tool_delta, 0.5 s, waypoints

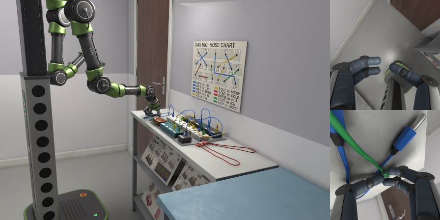R -81 479 1742, -20 78 60, -94 -33 11, 0, tips 0 -10 127, 12 12 130, -12 1 128. L -503 276 1954, -9 94 33, 87 24 -43, 16, tips 0 17 130, 12 -16 131, -12 -16 130. Base. Camera 1334, 1 24 97, 100 -3 0

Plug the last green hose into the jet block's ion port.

R499502496500500500500t500508496i500490496m500496498 L500500500500500500501t500500500i500501500m500501500 B500500500
